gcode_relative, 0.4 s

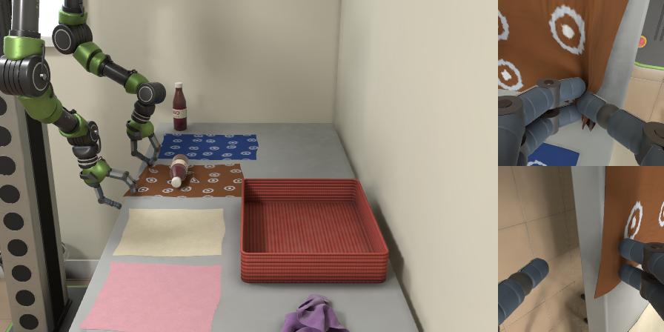R 222 -96 786, 71 0 -70, 70 0 71, 57, tips 0 -36 145, 12 38 147, -12 38 147. L 270 119 824, 22 0 -97, -97 0 -22, 0, tips 0 5 141, 12 -5 144, -12 -5 144. Base. Camera 604 -1844 1587, 0 93 -37, 100 0 0

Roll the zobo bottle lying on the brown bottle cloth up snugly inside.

T1 G91 G1 X-1.6 Y-0.2 Z0.4 A0.0 B-1.2 C0.0 S44.7
T1 M100 (thumb) 0.0 3.9 -0.5
T1 M100 (index) 0.0 -2.9 -0.4
T1 M100 (middle) 0.0 -2.9 -0.3
T2 G91 G1 X-3.6 Y0.5 Z-0.2 A0.0 B-0.8 C0.0 S0.0
